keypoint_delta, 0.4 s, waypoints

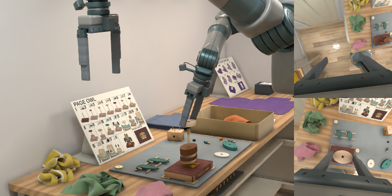R 147 456 1739, -28 95 17, 52 0 85, 79. L -137 197 1328, 0 100 0, 55 0 83, 128. Base. Camera 680, -1 20 98, 100 3 0

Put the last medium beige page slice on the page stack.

R499507500506499508496500491 L500500500500500501500500501 B500500500
